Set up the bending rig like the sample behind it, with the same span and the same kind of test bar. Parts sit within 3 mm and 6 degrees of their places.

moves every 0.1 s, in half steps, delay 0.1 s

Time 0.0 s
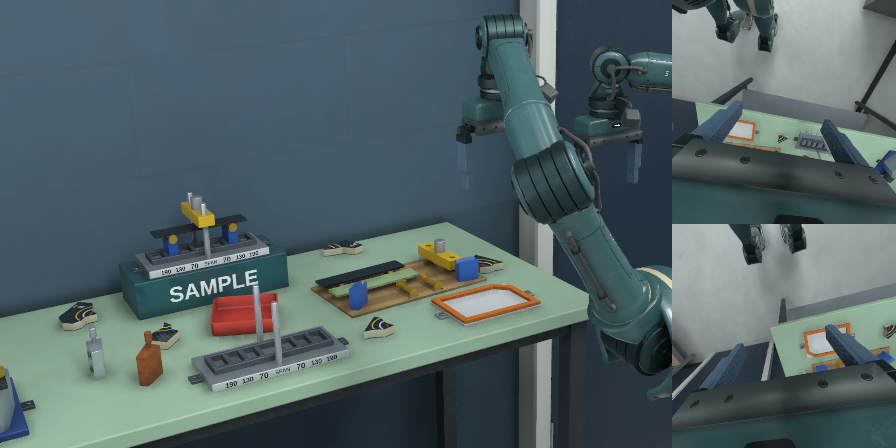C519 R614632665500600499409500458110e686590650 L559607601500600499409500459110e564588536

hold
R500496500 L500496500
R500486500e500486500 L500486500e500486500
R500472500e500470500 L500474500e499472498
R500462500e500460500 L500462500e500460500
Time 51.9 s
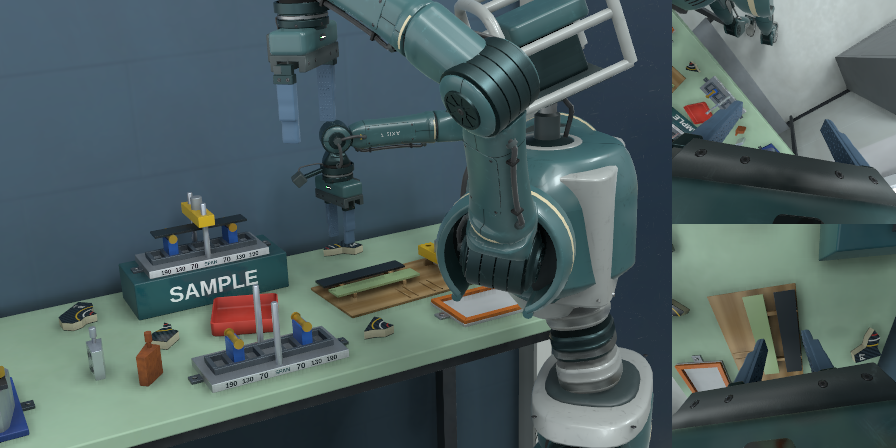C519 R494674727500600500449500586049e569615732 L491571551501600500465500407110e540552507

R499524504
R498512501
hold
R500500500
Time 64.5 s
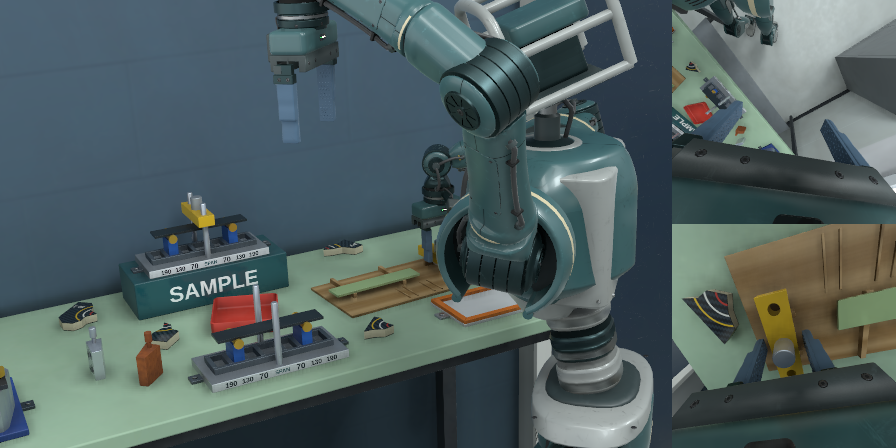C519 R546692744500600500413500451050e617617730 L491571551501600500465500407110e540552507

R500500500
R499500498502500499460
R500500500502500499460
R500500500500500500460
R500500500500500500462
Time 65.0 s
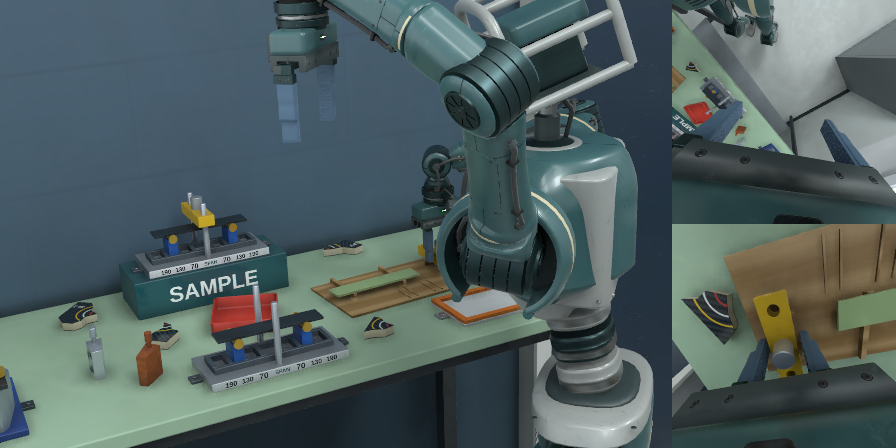C519 R546692744500600500413500451035e617617730 L491571551501600500465500407110e540552507

hold
hold
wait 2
R500478500
R497452497
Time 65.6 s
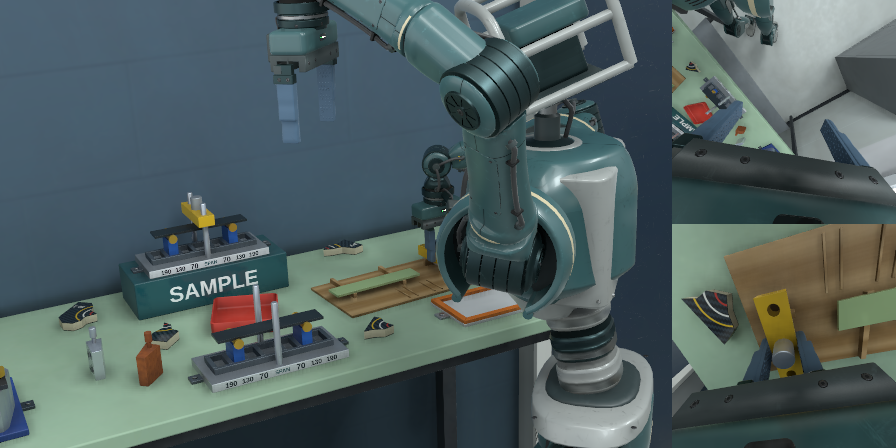C519 R546692744501600500413501451034e617617730 L491571551501600500465500407110e540552507

R491422490
R486404481498502501500
R476400467
R464410454
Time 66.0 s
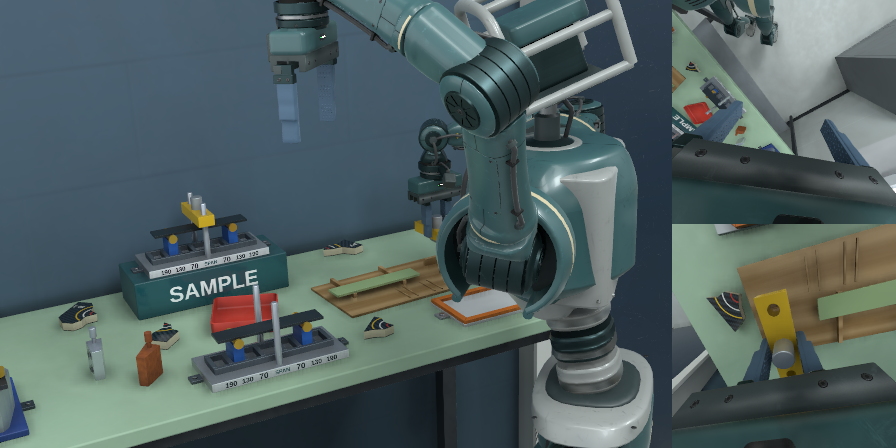C519 R543672740500600500412500452034e617616729 L491571551501600500465500407110e540552507

R451428439500502500500
R442446429
R437464420e432488516 Le500498500
R434478417500502500500
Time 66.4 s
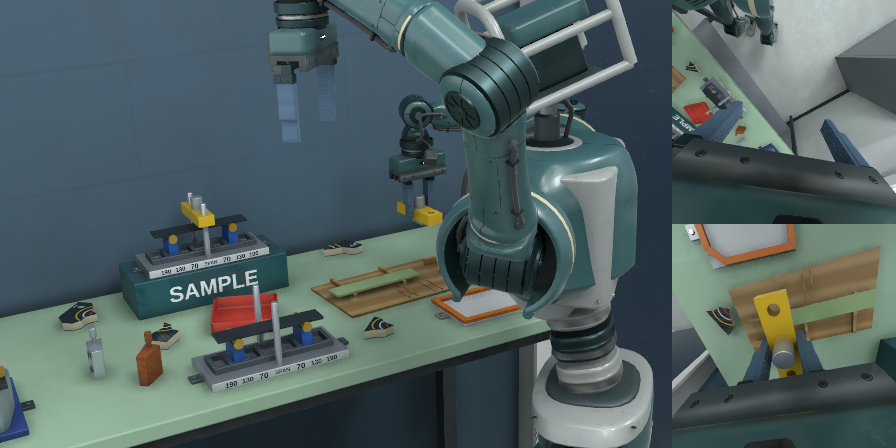C519 R531660725501600500412500453034e605615733 L491571551501600500465500407110e540552507

R432488418
R432498416
R432498416
R433498413500502500500
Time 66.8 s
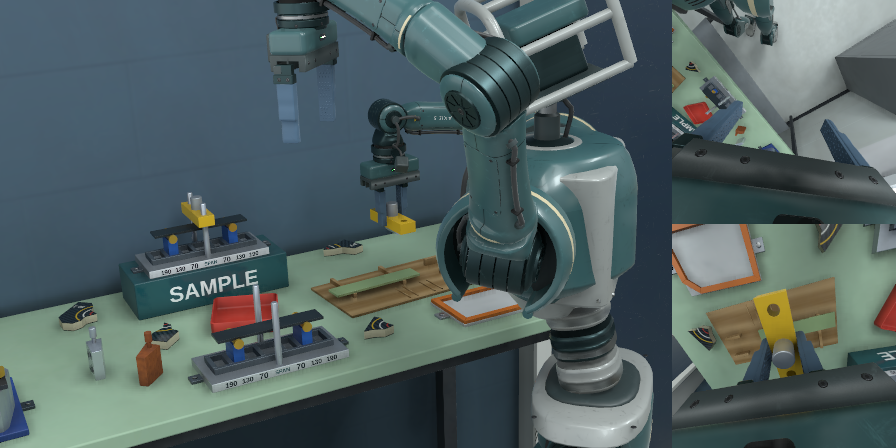C519 R518659710501600500411501454034e591613734 L491571551501600500465500407110e540552507

R433498413e402484485
R434498417
R432496416
R432496416499502502500
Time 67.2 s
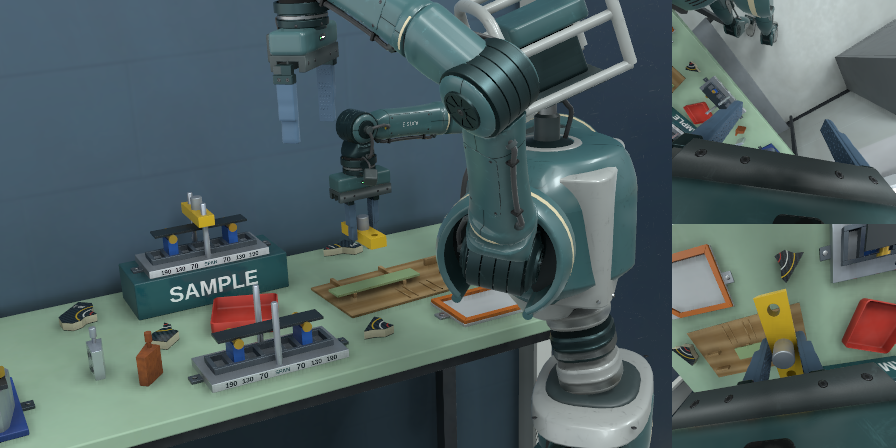C519 R502659689501600500411501455034e564610730 L491571551501600500464500407110e540552507

R432496416
R434498415
R434498415500502500500
R434498415
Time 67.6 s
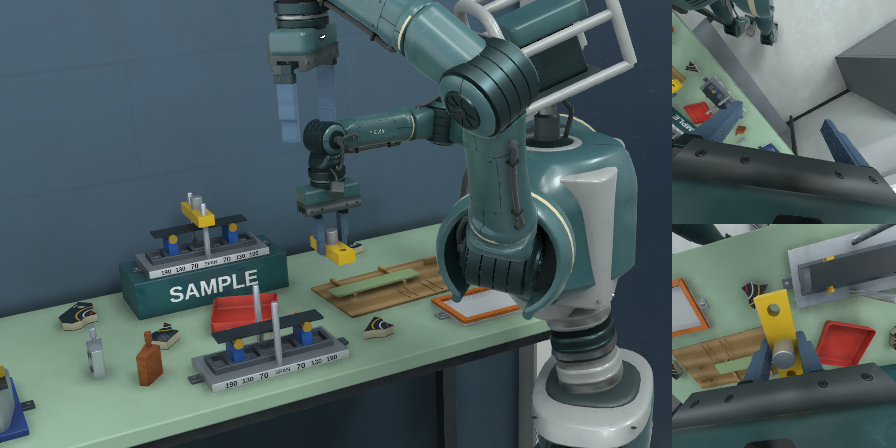C519 R487659670501600500410501456034e543609719 L491571551501600500464500407110e540552507

R434498417
R434500417
R440504424e442496429
R450508435e454494436
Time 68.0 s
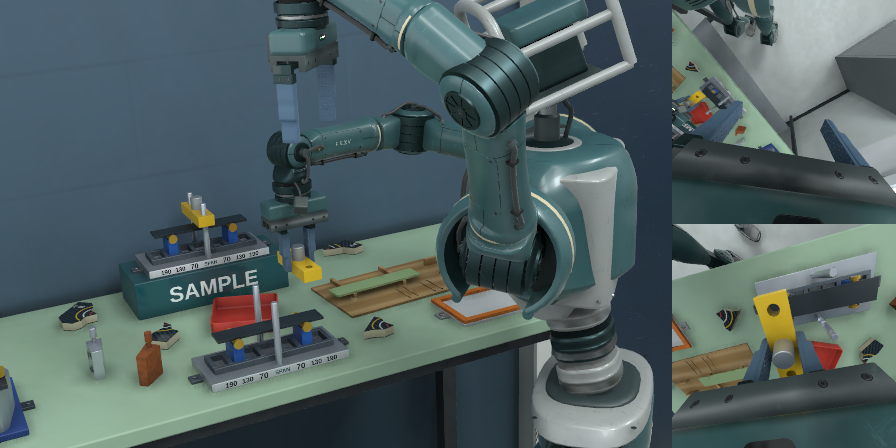C519 R473660652501600500410501456034e528609703 L491571551501600500464500407110e540552507

R467510458501502502500
R481508478
R491504492
R498500499
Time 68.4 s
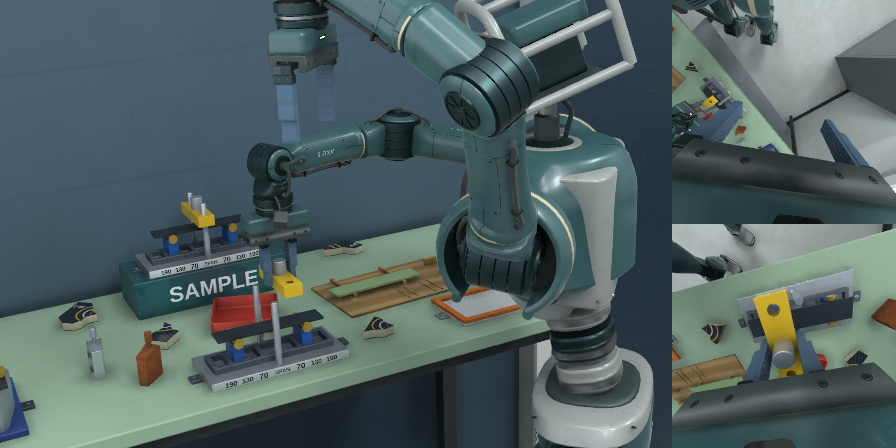C519 R468662646501600500410501457034e523609696 L491571551501600500465500407110e540552507

hold
hold
R500498500
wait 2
R498498501
R494496500
R491496496
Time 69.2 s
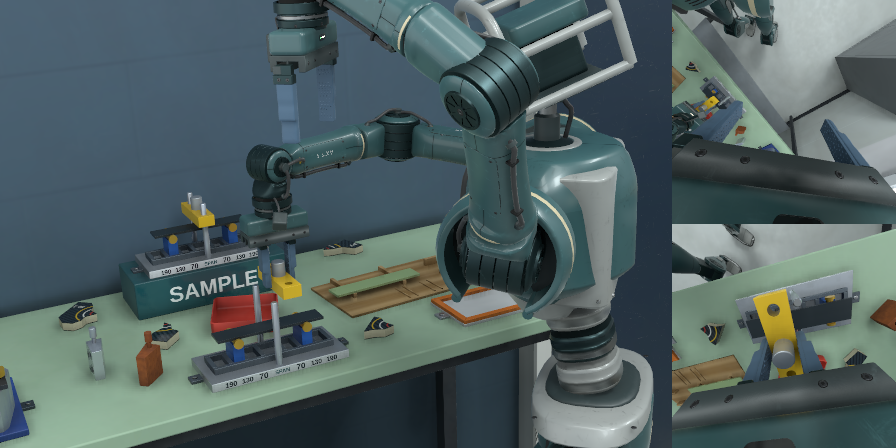C519 R467662646500600500410500457034e523609696 L491571551501600500465500407110e540552507

R490498495
R491498496
R489498499
R489498497
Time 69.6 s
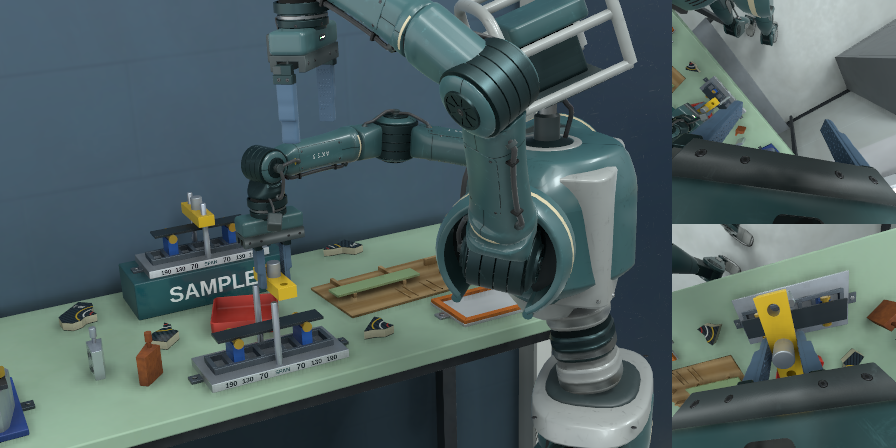C519 R465662645501600500410500457034e522609693 L491571551501600500465500407110e540552507

R491498496
R491498496
R491498496
R491500496
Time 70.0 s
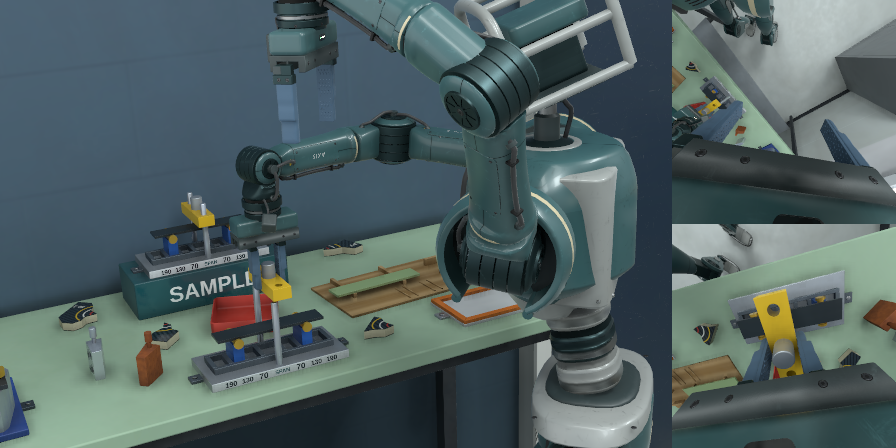C519 R462663644501600500410500457034e521609691 L491571551501600500465500407110e540552507

R489500497
R491500498
R498504499
R500508500
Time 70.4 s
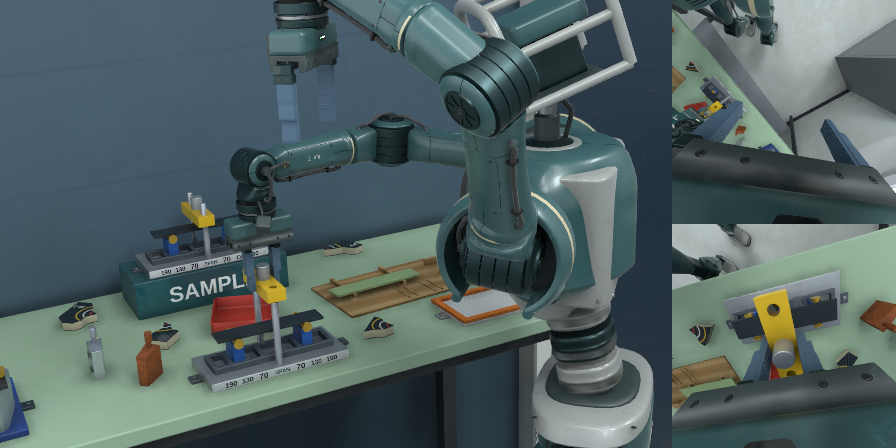C519 R460663644501600500410500457034e520610689 L491571551501600500465500407110e540552507

R500508500
R500508500
R502508499
R500510500
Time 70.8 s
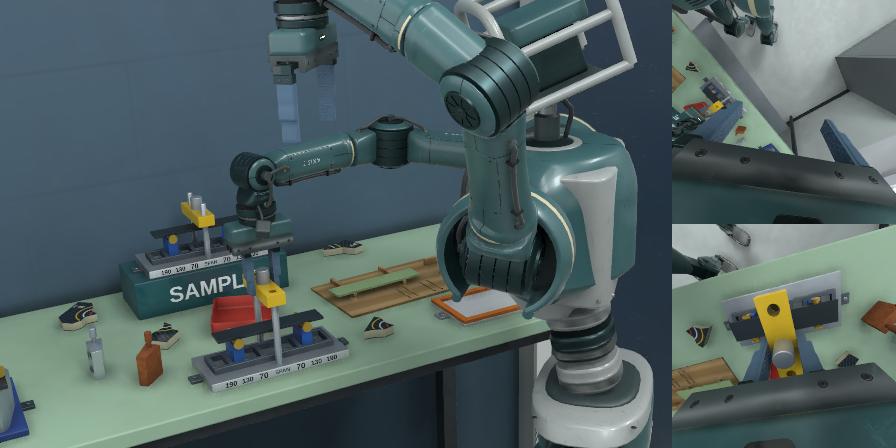C519 R460665644500600500410500457034e520611689 L491571551501600500465500407110e540552507

R500510500
R500508500
R500508500
R500508500
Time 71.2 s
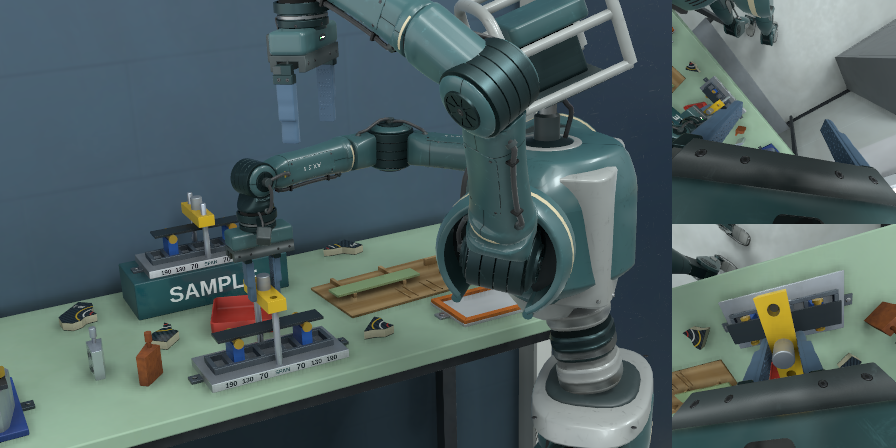C519 R460668644500600500410500457034e520613690 L491571551501600500465500407110e540552507

R500508500
R500508500
R500508500
R500508500
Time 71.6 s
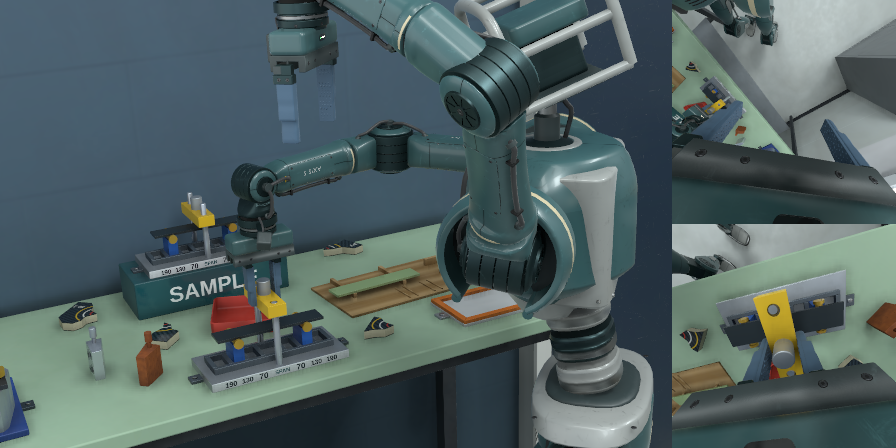C519 R460670644500600500410500457034e520613690 L491571551501600500465500407110e540552507

R501510502
R501510502
R500508500
R500508500
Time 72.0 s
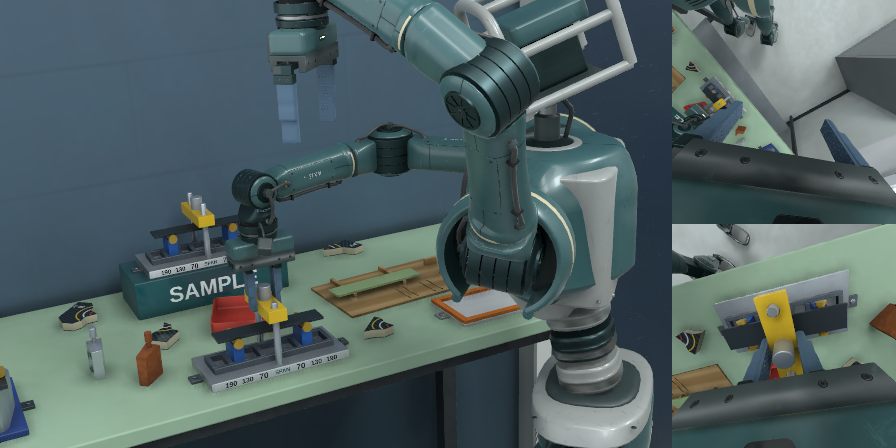C519 R460673644500600500410500457034e520615690 L491571551501600500465500407110e540552507

R500508500
R500508500
R500508500
R500510500
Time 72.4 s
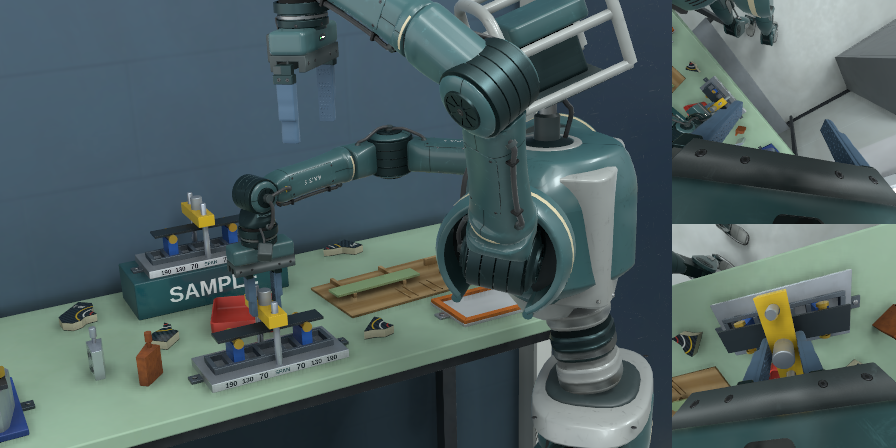C519 R460675644500600500410500457034e520616690 L491571551501600500465500407110e540552507

R500508500
R500508500
hold
hold
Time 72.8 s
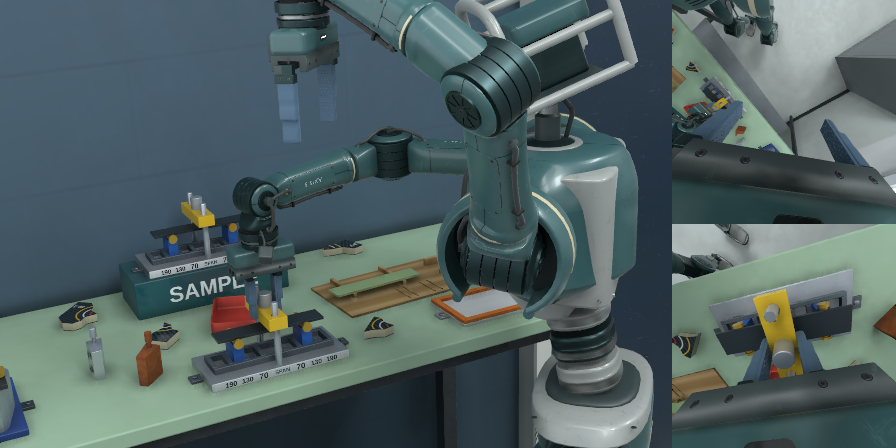C519 R460676644500600500410500457034e520616689 L491571551501600500465500407110e540552507

R500498500
hold
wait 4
R500500500500500500514
hold
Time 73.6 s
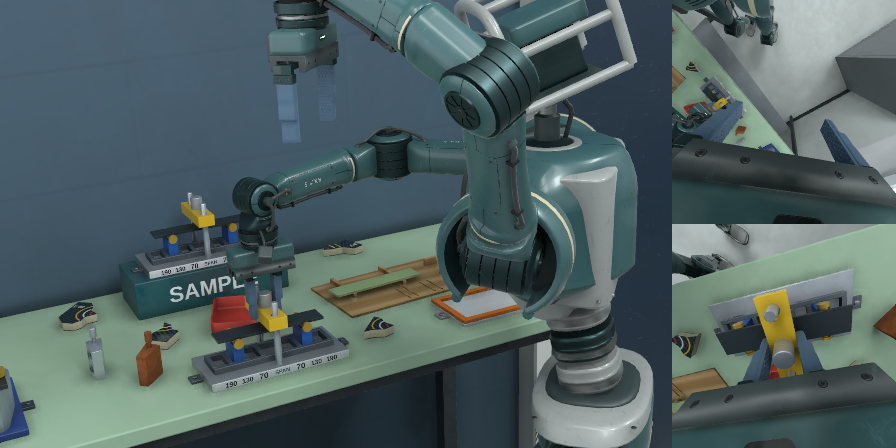C519 R460676644500600500410500457034e520616689 L491571551501600500465500407110e540552507

hold
hold
R500494500
R502480499
